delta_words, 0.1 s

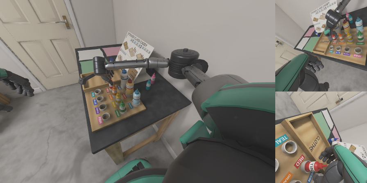R -151 390 466, 30 92 24, -54 -4 84, 46, tips 15 17 124, 21 77 125, 4 78 125, -13 78 122, -28 80 110. L -347 239 176, 0 100 1, -18 1 -98, 42, tips 15 -18 125, 22 -75 126, 4 -75 125, -12 -75 122, -28 -78 109. Base. Head -35 40. Camera 485, 5 71 70, 100 -7 0

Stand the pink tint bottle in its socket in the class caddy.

R up 41 open 1t500499500i500500500m500500500r500500500l500500500 L right 0t500500500i500500500m500500500r500500500l500500500 B500500500
